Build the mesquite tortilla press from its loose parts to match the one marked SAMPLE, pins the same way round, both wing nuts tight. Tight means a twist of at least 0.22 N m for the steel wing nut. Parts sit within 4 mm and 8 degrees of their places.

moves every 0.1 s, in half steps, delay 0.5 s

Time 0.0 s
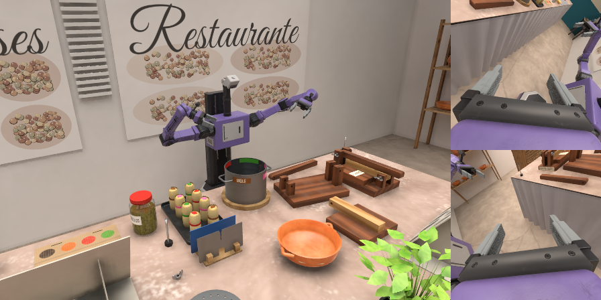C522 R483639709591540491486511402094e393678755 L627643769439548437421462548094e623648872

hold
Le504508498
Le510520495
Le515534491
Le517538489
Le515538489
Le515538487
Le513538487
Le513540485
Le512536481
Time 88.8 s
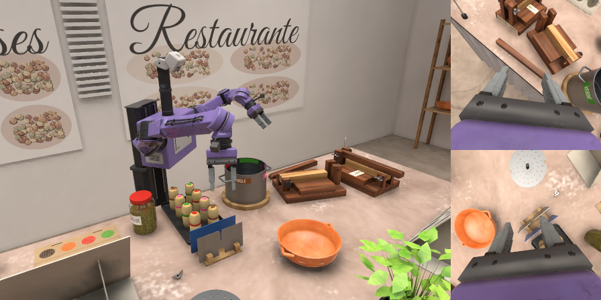C522 R495623456499596471400501508057e430592519 L559625646562571467454500411070e500603743

R419600465515550493500
R419604467515550491500
R421608468515552491500
R423610472513552489500
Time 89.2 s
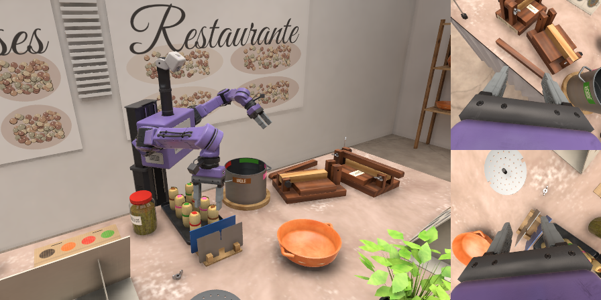C522 R484633449494598480405501531060e428596516 L559625646562571467454500411070e500603743

R428612474513548489500
R436612477511542489500
R453606484507530493500
R471598490504518496500
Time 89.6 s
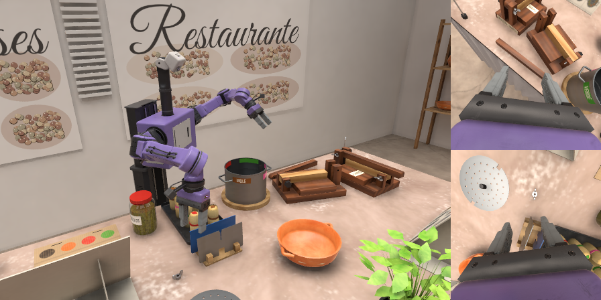C522 R471650443494599491418500558060e420605511 L559625646562571467454500411070e500603743

R488578495
R496556498
R498532500
hold
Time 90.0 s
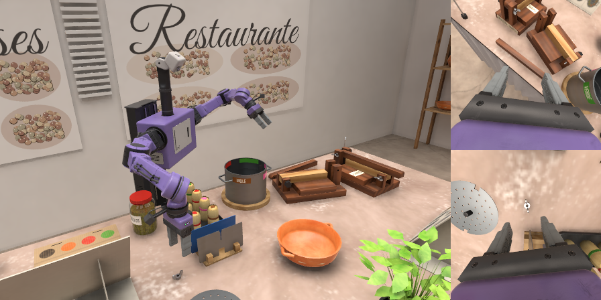C522 R460667439499600499435500576060e414613509 L559625646562571467454500411070e500603743

hold
hold
hold
R502512500500498500500
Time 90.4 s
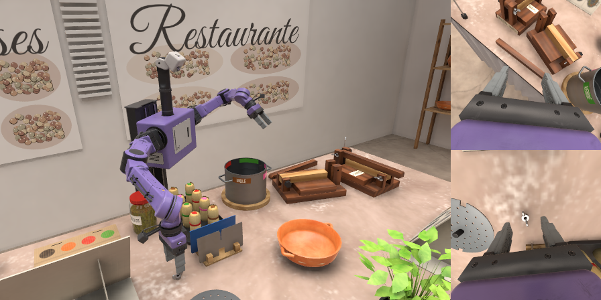C522 R458678438500600500439500579060e413616508 L559625646562571467454500411070e500603743

R504524500500496500500
R506540500
R506550502500494500500
R504550502
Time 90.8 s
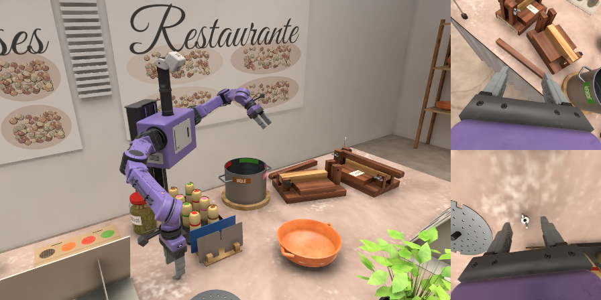C522 R458680438500600500439500579060e412617508 L559625646562571467454500411070e500603743

R502540502
R502526500
hold
hold
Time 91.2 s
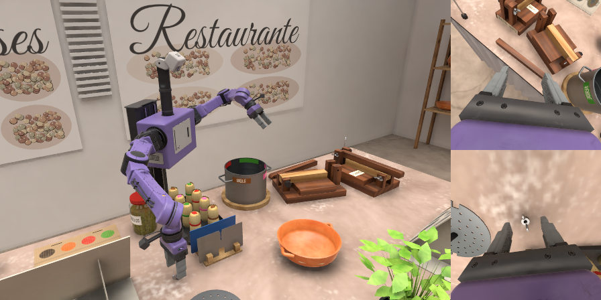C522 R458685438500600500438500578060e414619508 L559625646562571467454500411070e500603743

R500500500500500500460
R500500500500500500460
R500500500500500500460
R500500500500500500480
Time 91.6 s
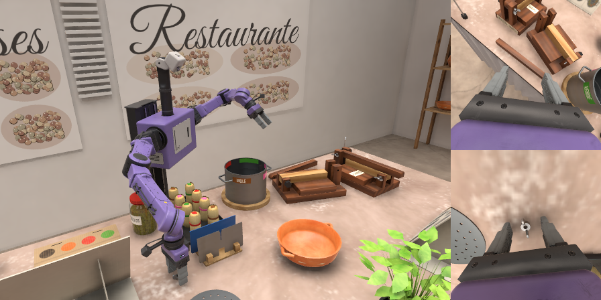C522 R459690438500600500437500577060e415621508 L559625646562571467454500411070e500603743

hold
hold
R500486500 L510508497500494500500
R500470500 L524516496500486500500
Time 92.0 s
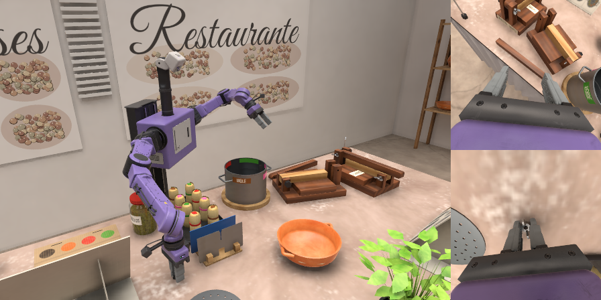C522 R459690438500600500437500577018e415621508 L559625646562571467454500411070e500603743

R502438502 L547534490500474500500
R504408504498498502500 L569546486500462500500
R517382507496490504500 L581558483500454500500
R531368513495480506500 L585566481500448500500
R546364518493470507500 L582568477500446498500
R556362522491462509500 L576570476500444498500
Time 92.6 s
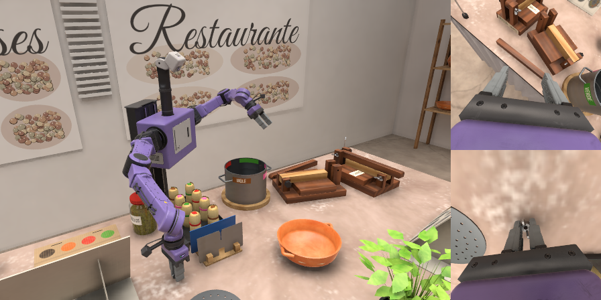C522 R459689438500600500437500577018e415620508 L560626646563571469456500410070e501602742

R562362525489458511500 L568570472500444498500
R566362527489456511500 L558568469500444498500
R569364528489456509500 L549568466500444498500
R571366530487456509500 L541568463500444498503
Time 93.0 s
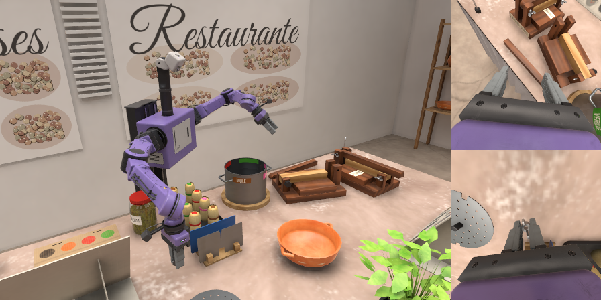C522 R460673438499600498434501575018e414614509 L570634644568572482475500403070e507600733

R573368534485454507500 L533568457500444498500
R577370538485452507500 L524570454502444498500
R580374542485450507500 L516576453502446498500
R580378546484450505500 L512582455500450498500
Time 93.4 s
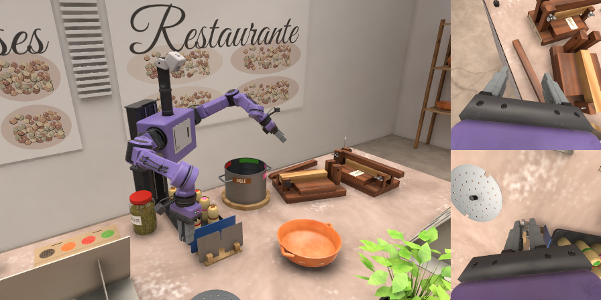C522 R469653442495600492420501560018e419606511 L581644640570572502504500400070e514600717

R580388550482450505500 L512588469500464500500
R581396554482450503500 L511588483500478500500
R579406562482450501500 L508574495
R578414566482450499500 L506556502
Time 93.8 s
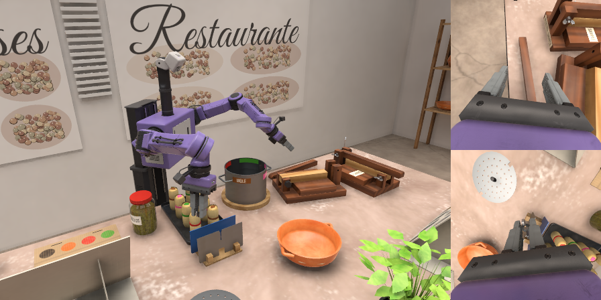C522 R480633446494599484408501539018e429597516 L587655634566571523532500405073e518602698

R576426572482450499500 L504532504
R574436574482450497500
R573448582482448495500
R569458587484448495500
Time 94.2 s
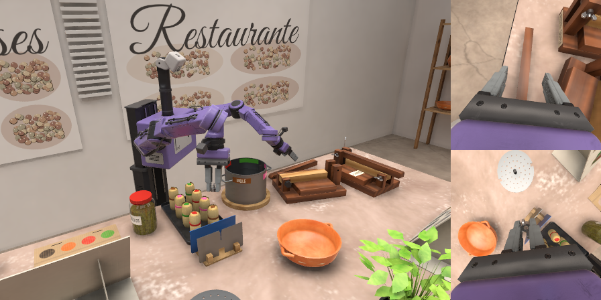C522 R494614454497596473401500511018e440589526 L590669628559571538553501415073e518612680

R564470595483448493500
R560482599483450493500 L500500500
R555494606485450491500
R551504610485450491500
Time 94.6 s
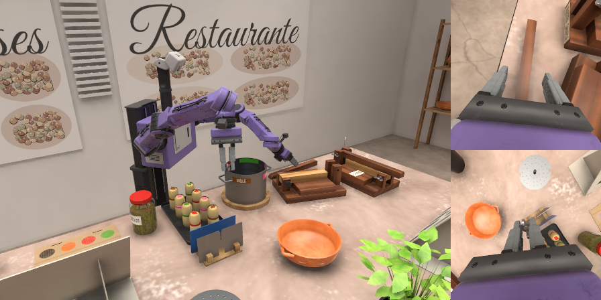C522 R504604463504594465401500488018e439585528 L590674629559571538554500416073e519615679

R546514617487448489500
R540524621487448489500
R532536626487448487500
R527544630489448487500
